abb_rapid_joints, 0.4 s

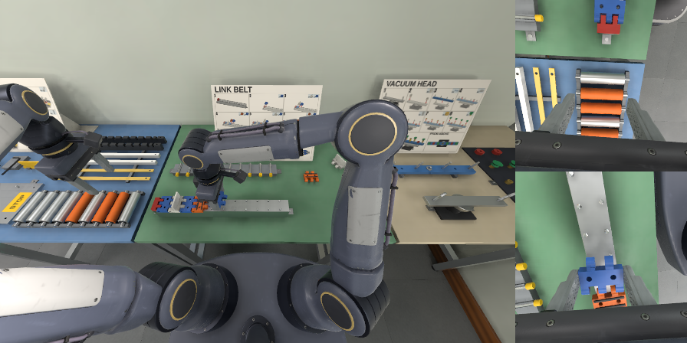R joints -30 45 39 92 -36 75 -2, 311 127 96, 0 0 -100, -99 11 0, 55. L joints -10 -5 -33 93 -21 83 66, 320 439 190, 0 0 -100, -100 4 0, 67. Torso joints 435. Base. Head 0 53. Camera 46 2 591, 60 0 -80, 0 -100 0
T_ROB_R: MoveAbsJ [-30.1,44.8,39.0,92.3,-36.4,74.8,-2.1], vmax, fine, tool0;
T_ROB_R: g_MoveTo 54.6;
T_ROB_L: MoveAbsJ [-9.9,-4.9,-32.8,93.1,-21.4,83.4,65.5], vmax, fine, tool0;
T_ROB_L: g_MoveTo 66.6;
Set_torso [435.5];
Set_base [0.0,0.0,0.0];
Set_head [0.0,53.0];

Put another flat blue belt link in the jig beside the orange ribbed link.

T_ROB_R: MoveAbsJ [-32.7,49.4,38.9,88.8,-38.2,74.8,-5.8], vmax, fine, tool0;
T_ROB_R: g_MoveTo 43.6;
T_ROB_L: MoveAbsJ [-9.9,-4.9,-32.8,93.1,-21.3,83.4,65.6], vmax, fine, tool0;
Set_base [0.1,0.0,0.0];
Set_head [0.2,52.9];
